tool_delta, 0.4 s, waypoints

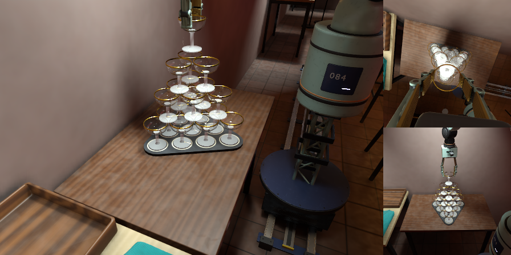R 0 190 894, 0 100 0, 32 0 95, 87. Base. Camera 647, 0 57 82, 100 0 0

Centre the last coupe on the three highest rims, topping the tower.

R500500504499501500490 B500500500
